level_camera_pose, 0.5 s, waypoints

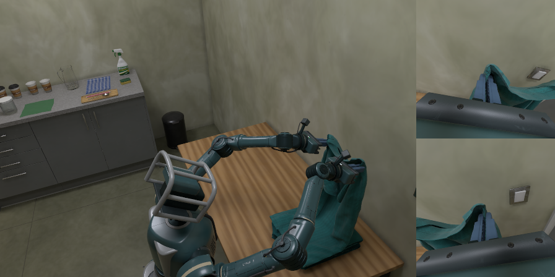R 491 814 921, 88 30 37, 38 0 -92, 4. L 427 811 1095, 92 30 25, 27 -1 -96, 4. Base. Camera 2095, -5 56 83, 100 10 0
R623704480588530537538500408004 L607703524592530525527499404004 B500500500

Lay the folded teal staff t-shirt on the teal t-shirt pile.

R641726486589526537538500407000 L625725531593526527528498404000
